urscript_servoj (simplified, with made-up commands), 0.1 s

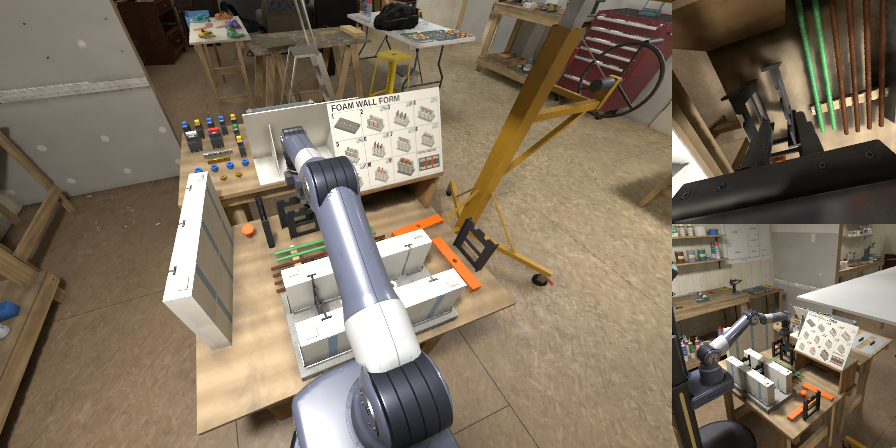R joints 1 70 29 0 81 89, 722 -9 198, 1 -1 -100, -100 -1 -1, 32. Torso joints 475. Base. Head -20 47. Camera 17 126 821, 64 -24 -73, -35 -94 0
servoj([0.0119, 1.2214, 0.5013, -0.0052, 1.4117, 1.5476])
rq_move(182)
set_torso([0.475])
set_base([0.000, 0.000, 0.0000])
set_head([-0.3555, 0.8188])

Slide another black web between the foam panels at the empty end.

servoj([0.0109, 1.2236, 0.5025, -0.0052, 1.4085, 1.5487])
set_base([0.000, 0.000, -0.0001])
